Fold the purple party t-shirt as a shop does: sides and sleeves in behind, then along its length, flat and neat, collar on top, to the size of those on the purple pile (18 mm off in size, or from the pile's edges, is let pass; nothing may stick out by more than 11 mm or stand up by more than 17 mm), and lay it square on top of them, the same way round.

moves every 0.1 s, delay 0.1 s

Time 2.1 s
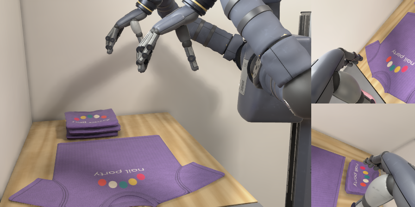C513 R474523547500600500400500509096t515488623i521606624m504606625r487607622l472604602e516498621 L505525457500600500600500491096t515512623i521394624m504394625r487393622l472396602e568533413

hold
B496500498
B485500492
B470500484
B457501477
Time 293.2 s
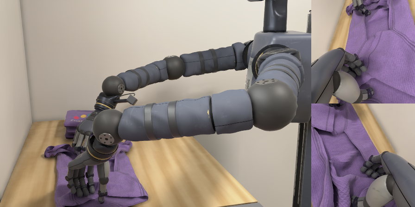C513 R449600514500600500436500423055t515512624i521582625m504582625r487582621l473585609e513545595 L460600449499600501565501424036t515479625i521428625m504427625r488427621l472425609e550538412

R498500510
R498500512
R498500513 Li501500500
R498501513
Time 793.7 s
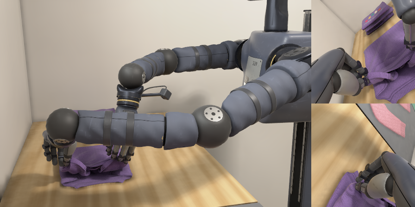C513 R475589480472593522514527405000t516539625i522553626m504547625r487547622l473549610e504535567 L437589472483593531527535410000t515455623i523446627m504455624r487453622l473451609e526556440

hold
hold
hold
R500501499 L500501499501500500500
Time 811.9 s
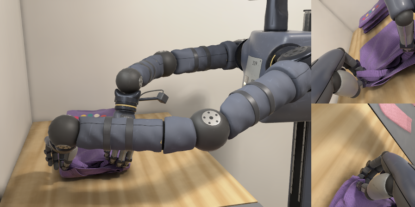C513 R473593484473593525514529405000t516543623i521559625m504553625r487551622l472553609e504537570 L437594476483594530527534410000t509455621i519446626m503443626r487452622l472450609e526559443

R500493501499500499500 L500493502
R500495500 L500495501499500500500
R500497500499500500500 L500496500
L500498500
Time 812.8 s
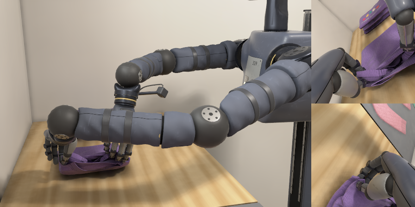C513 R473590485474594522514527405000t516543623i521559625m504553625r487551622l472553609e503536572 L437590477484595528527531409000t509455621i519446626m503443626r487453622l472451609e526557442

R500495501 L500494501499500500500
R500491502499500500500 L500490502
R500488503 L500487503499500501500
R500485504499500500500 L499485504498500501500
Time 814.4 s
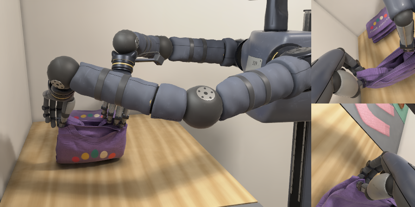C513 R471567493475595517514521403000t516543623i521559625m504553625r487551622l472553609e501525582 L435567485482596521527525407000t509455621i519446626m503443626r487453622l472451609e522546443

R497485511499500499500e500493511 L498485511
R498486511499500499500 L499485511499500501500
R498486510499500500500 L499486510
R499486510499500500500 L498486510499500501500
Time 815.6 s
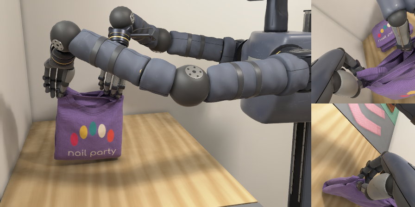C513 R468549508476596512514516402000t516543623i521559625m504553625r487551622l472553609e500519596 L431550500479597515527520406000t509455621i519446626m503443626r487453622l472451609e516536452

R497490515499500499500 L498489514
R498490515498500499500 L498490515499499502500
R498490515e502495515 L497490515
R498490515499500500500 L497490515499500501500
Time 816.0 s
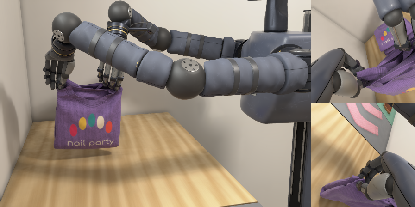C513 R467545514477597510515514402000t516543623i521559625m504553625r487551622l472553609e500518601 L430545506477597513527519406000t509455621i519446626m503443626r487453622l472451609e515533456

R497489514499500500500 L498489513499500501500
R497488512 L498488512499500502500
R498487510499500499500 L498486510499499502500
R499487508 L499487508499499501500
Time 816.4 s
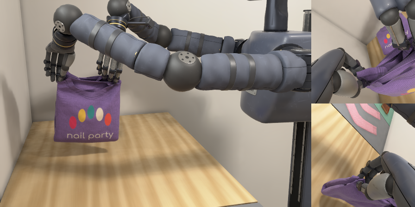C513 R465540520477597509515512402000t516543623i521559625m504553625r487551622l472553609e501516606 L429540512476596512527519406000t509456621i519446626m503443626r487453622l472451609e513529461

R499488507499500500500 L499488506499500501500
R499491504 L500491505
R500494502 L500494503499500500500
R500497501 L500497501
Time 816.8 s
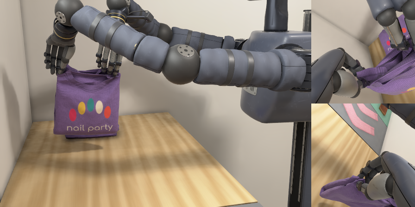C513 R465536522477597507515511402000t516543623i521559625m504553625r487551622l472553609e502515608 L428536515475596511527518405000t509456621i519446626m503443626r487453622l472451609e512525464

hold
L500500500
hold
hold
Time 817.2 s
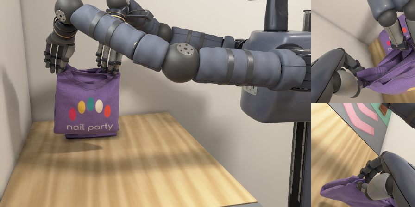C513 R465535523477597508515511402000t516543623i521559625m504553625r487551622l472553609e502514608 L428535515475596510528517405000t509456621i519446626m503443626r487453622l472451609e512524465

hold
hold
R501499500499500500500
hold
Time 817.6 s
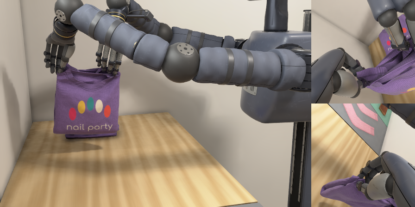C513 R465535523477597508515511402000t516543623i521559625m504553625r487551622l472553609e502514608 L428535515475596510528517405000t509456621i519446626m503443626r487453622l472451609e512524465

hold
R500500500
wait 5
R500499502 L500499502
R500498505 L499499505500500501500
R499497508499501500500 L499499509
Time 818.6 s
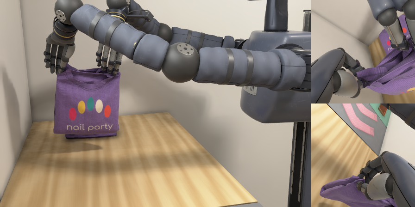C513 R465535523477597507515510402000t516543623i521559625m504553625r487551622l472553609e502515608 L428535515475596510528517405000t509456621i519446626m503443626r487453622l472451609e512524465

R498497511 L499499511500499501500
R498497514499501499500 L499498513500499502500e500497502
R498497515 L498498514500499502500
R498497515498500500500 L498497515500499502500
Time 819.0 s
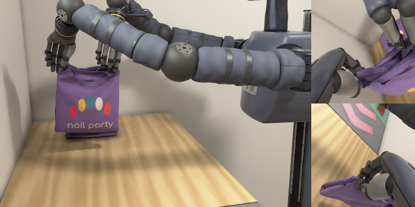C513 R464534527478597506513509401000t516543623i521559625m504553625r487551622l472553609e502515612 L428535519473596510528517406000t509456621i519446626m503443626r487453622l472451609e512524467

R498496515498501500500 L498497516500499502500
R498496516498501500500 L499498516500499502500
R498497515e504499513 L499499515500499502500
R498498515499500500500 L498499514500499502500
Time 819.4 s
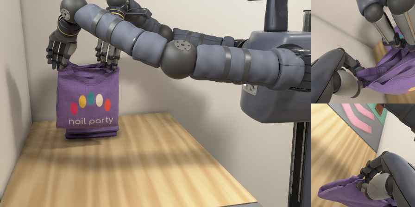C513 R463533534478597503513506401000t516543623i521559625m504553625r487551622l472553609e503516617 L426534526470595509529518406000t509456621i519446626m503443626r487453622l472451609e511523470

R498497515498501500500 L498498515500499502500
R498497516 L499498516
R498498516498500500500 L498499516500499502500
R499498516498500500500 L498499515
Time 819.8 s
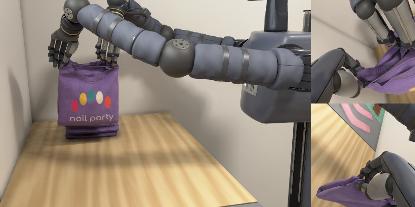C513 R462532540478597502512504401000t516543623i521559625m504553625r487551622l472553609e505517623 L426534532468594509530519406000t509456621i519446626m503443626r487453622l472451609e511522474

R499498515 L499499514501499502500
R499498513499501500500 L499499513
R499498511 L499499511
R499498508499500500500 L499499508500500501500
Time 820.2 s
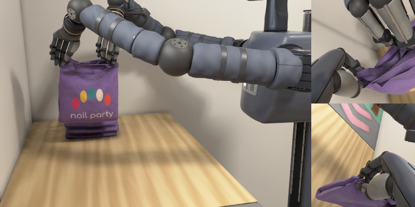C513 R461531547478597499511502401000t516543623i521559625m504553625r487551622l472553609e506518628 L425533539466593509530520407000t509456621i519446626m503443626r487453622l472451609e510522478

R499499506 L500499506
hold
hold
hold
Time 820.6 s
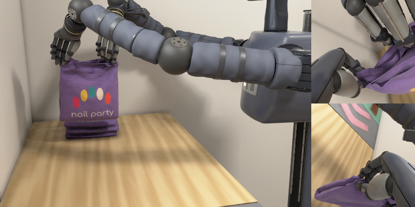C513 R461531549478597498511501401000t516543623i521559625m504553625r487551622l472553609e507519630 L424533541465593509530520407000t509456621i519446626m503443626r487453622l472451609e510522480

hold
L500500500
hold
hold
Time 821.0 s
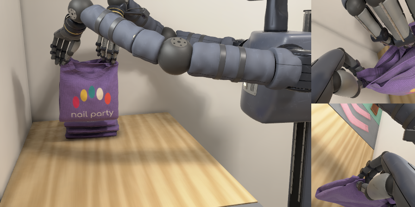C513 R461531549478597498511501401000t516543623i521559625m504553625r487551622l472553609e507519629 L424533541465593509530520407000t509456621i519446626m503443626r487453622l472451609e510522480

hold
R501499499 L500499498 B500500499
R501499498 L500499498500499500500 B500500497
R500500498 L500500497 B500500495
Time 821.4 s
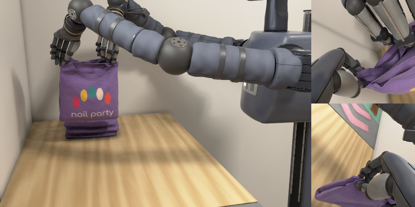C513 R461531549478597498511501401000t516543623i521559625m504553625r487551622l472553609e507519629 L424533541465593509530520407000t509456621i519446626m503443626r487453622l472451609e510522480

R500500497499499500500 L501500497 B500500493
R500500496 L500500495500499500500 B500500492
R500500494500499500500 L500499493 B500500490
R500500492 L500500490500499500500 B500500488
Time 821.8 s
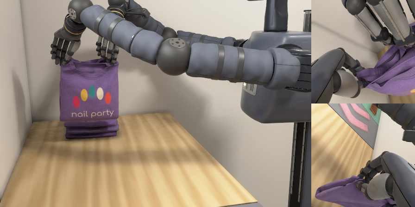C513 R461531550478597498510500401000t516543623i521559625m504553625r487551622l472553609e508519630 L424533543465593509530520407000t509456621i519446626m503443626r487453622l472451609e509522480

R500499491500498500500 L501500488500498500500 B500500486
R500499489500497500500 L500500486500497500500 B500500485
R499500487500497500500e497496491 L500499484500497501500 B500500484
R499500485500497500500 L500499482500497500500 B500500483
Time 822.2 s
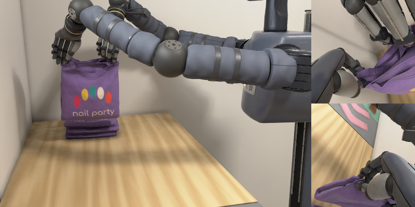C513 R461531552478597498509500400000t516543623i521559625m504553625r487551622l472553609e510519631 L424533545465593510529521406000t509456621i519446626m503443626r487453622l472451609e507524479

R499499484500497500500 L500500480500497500500 B500500481
R500500483500497501500 L500500479500497500500e502501481 B500500480
R499500483500497501500 L500500478500497500500 B500500479
R499499481500496500500 L500499476500496500500 B500500478
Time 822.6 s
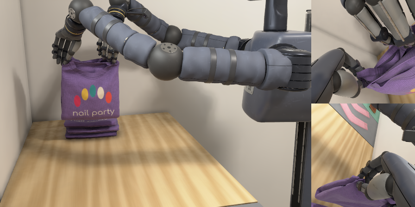C513 R461531553477597499508501400000t516543623i521559625m504553625r487551622l472553609e513517631 L424533547465593510528521406000t509456621i519446626m503443626r487453622l472451609e504525477

R499499480500496500500 L500500474500496500500 B500500477
R499500479500496500500 L500499473500496500500 B500500477
R499500478500495500500 L500499473500496500500 B500500476
R499500477500495500500 L500500472500495500500 B500500476
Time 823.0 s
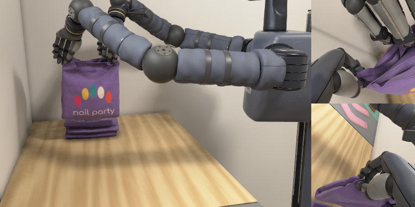C513 R461531555477597499507501400000t516543623i521559625m504553625r487551622l472553609e516517629 L424533548465593511527521406000t509456621i519446626m503443626r487453622l472451609e501526475

R498499477500495500500 L500500471500495500500 B500500476
R498499477500495500500 L499500470500495500500 B500500476
R499500476500496500500e495495481 L499500470500495500500e505500477 B500500475
R499500476500496501500 L500500471499496500500 B500500475
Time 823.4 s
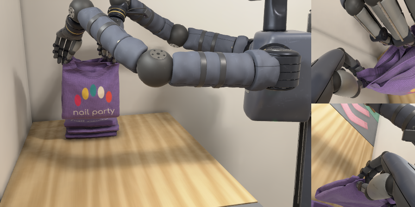C513 R461531555478597499507501400000t516543623i521559625m504553625r487551622l472553609e519516626 L424533548465593511527521406000t509456621i519446626m503443626r487453622l472451609e497528473

R499499477499495501500 L501499471500496500500 B500500476
R499499477499495500500 L500499470500495500500 B500500477
R498500476500495500500 L499500470500495499500 B500500478
R498500476500495500500 L499500471500495499500 B500500478
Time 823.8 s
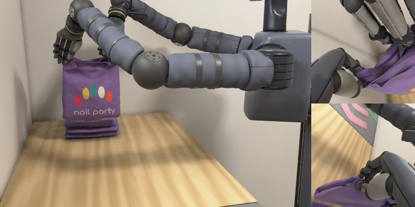C513 R461531555477597499507500400000t516543623i521559625m504553625r487551622l472553609e523515624 L424533549465593511527521406000t509456621i519446626m503443626r487453622l472451609e494529470

R499500478500496500500 L500500472500496500500 B500500479
R499500479500496500500 L500499474500496500500 B500500480
R499499479500496500500 L500499475500496500500 B500500482
R499499480500496500500 L499500475499496500500 B500500483
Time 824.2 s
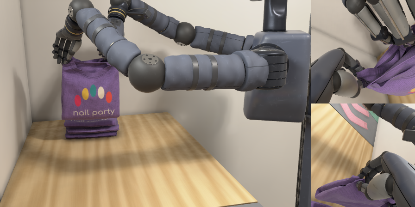C513 R461531555477597499507500400000t516543623i521559625m504553625r487551622l472553609e526514620 L424533548465593511527521406000t509456621i519446626m503443626r487453622l472451609e492531469

R499499481500496500500 L499500476499496500500e507499482 B500500484
R499500483500497501500e497495484 L500500479500496500500e505498483 B500500485
R499500485500497501500e498495486 L501499481500497500500 B500500487
R500499487500497500500e498496486 L500499482500497500500 B500500488
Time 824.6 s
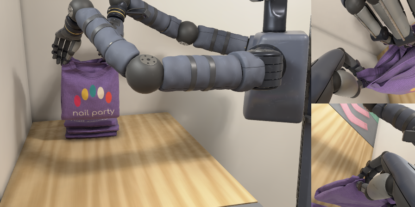C513 R461531553477597499508501400000t516543623i521559625m504553625r487551622l472553609e528513615 L424533546465593510528520406000t509456621i519446626m503443626r487453622l472451609e491531467

R500500487500497500500 L500500484 B500500490
R499500488500498500500 L500500486500498500500 B500500492
R499500490500498500500 L500500487500498500500 B500500494
R500499492 L500499489500498500500 B500500496
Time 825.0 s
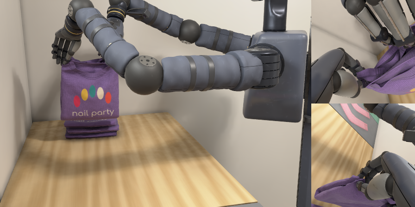C513 R461531552477597498509501400000t516543623i521559625m504553625r487551622l472553609e530512611 L424533545465593510528521406000t509456621i519446626m503443626r487453622l472451609e491531465

R500499493500499500500 L500499492 B500500498
R500500495500499500500 L500500494500499500500
R500500496 L500500496500499500500
L500500497
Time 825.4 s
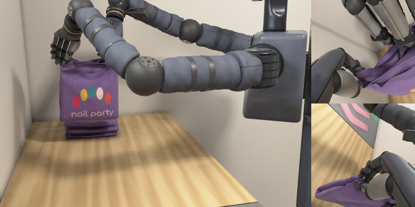C513 R461531550477597498510501401000t516543623i521559625m504553625r487551622l472553609e530511608 L424533542465593509530521407000t509456621i519446626m503443626r487453622l472451609e491532463

R501499499 L501499498
hold
hold
L500500500
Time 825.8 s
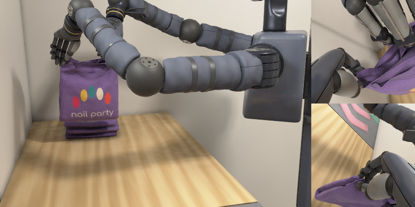C513 R461531549477597498511501401000t516543623i521559625m504553625r487551622l472553609e530511608 L424533541465593509530521407000t509456621i519446626m503443626r487453622l472451609e492532463

R500500500
hold
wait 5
R501499500 L501499500
R502499501 L503499501
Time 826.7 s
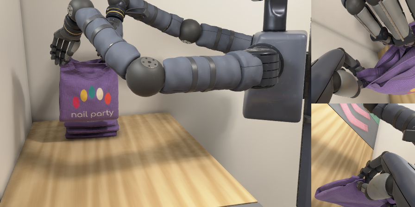C513 R461531549477597498511501401000t516543623i521559625m504553625r487551622l472553609e530511608 L424533541465593509530521407000t509456621i519446626m503443626r487453622l472451609e492532463

R504500501e502497508 L504500501
R505500501e503496510 L505500501
R506500502e502496510 L506499501
R507500502e502497511 L506499501
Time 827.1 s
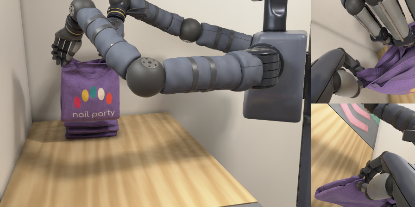C513 R462531549477597498510501401000t516543623i521559625m504553625r487551622l472553609e530510610 L425533541465593509530521407000t509456621i519446626m503443626r487453622l472451609e492532462

R507500502e502497510 L506500502
R506499502e503496509 L507500502
R506499501e502496507 L506500502
R505499501e501497506 L505499501
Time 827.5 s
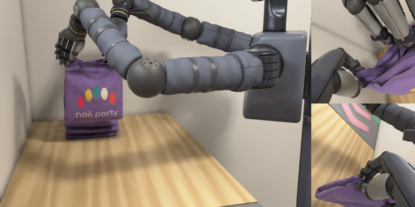C513 R465531550477597498511501401000t516543623i521559625m504553625r487551622l472553609e531509615 L428533542465593509530521407000t509456621i519446626m503443626r487453622l472451609e492532461

R504500501e502495505 L504499501
Re502495503
R501500500 L501500500
hold
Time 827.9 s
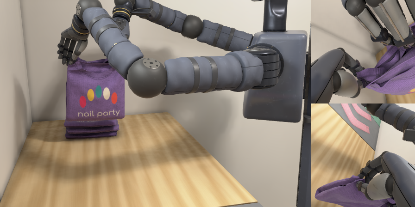C513 R466531550477597498511501401000t516543623i521559625m504553625r487551622l472553609e532507617 L430533543465593509530521407000t509456621i519446626m503443626r487453622l472451609e493532461

hold
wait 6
R499501501 L499501501
R497502501e500497497 L497502501
R495504501501499500500e500497494 L494505502
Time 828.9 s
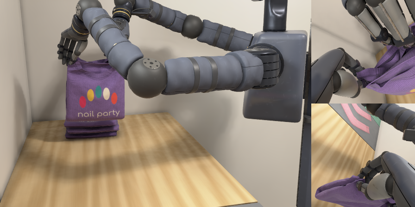C513 R466531551477597498510501401000t516543623i521559625m504553625r487551622l472553609e532507617 L429533543465593509530521407000t509456621i519446626m503443626r487453622l472451609e493532461

R494506501e500498494 L493506502
R493508502 L493507503
R493508504 L492508504
R493508505 L493508505
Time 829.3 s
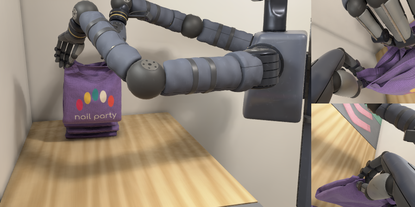C513 R463534551477597499511501401000t516543623i521559625m504553625r487551622l472553609e532507615 L426536544465593509530521407000t509456621i519446626m503443626r487453622l472451609e492533462

R494508505 L494508506
R496508505 L496508506
R498508506 L497509507
R498509509 L498508508
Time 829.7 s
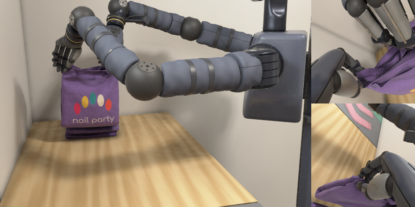C513 R460538553477597499511502401000t516543623i521559625m504553625r487551622l472553609e531509614 L424540546465593509530520407000t509456621i519446626m503443626r487453622l472451609e491535464

R498508511 L499508510
R499505511 L499505511
R499501510 L499502511
R498499511 L498499511499500501500
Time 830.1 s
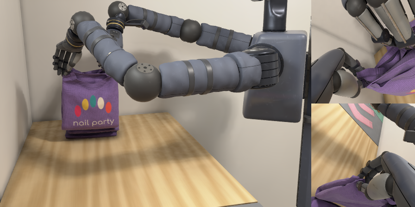C513 R459541558477597499511501401000t516543623i521559625m504553625r487551622l472553609e531511617 L423543550465593509530520407000t509456621i519446626m503443626r487453622l472451609e490536467

R498499512 L498499511
R498499512501501501500 L498499511
R498498512 L498498511500499500500
R498498512 L498498512
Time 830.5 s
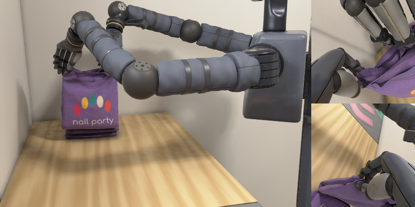C513 R458540563477597500511502401000t516543623i521559625m504553625r487551622l472553609e532512619 L422543555464593508530520407000t509456621i519446626m503443626r487453622l472451609e488535471

R498499513 L498498512
R498499513 L498499512499500501500
R498499513 L498499512
R498500512501501500500 L498500512
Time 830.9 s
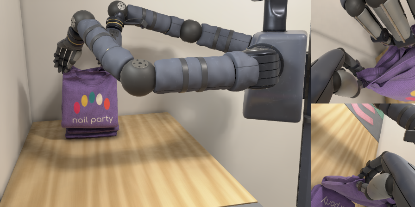C513 R457540568476597500511502401000t516543623i521559625m504553625r487551622l472553609e532512621 L421542560464593507531519407000t509456621i519446626m503443626r487453622l472451609e487534476

R498500511 L498500512499499500500
R498501511e502497503 L498501511
R498501512501500501500 L498501512
R498501513501501501500 L498501512
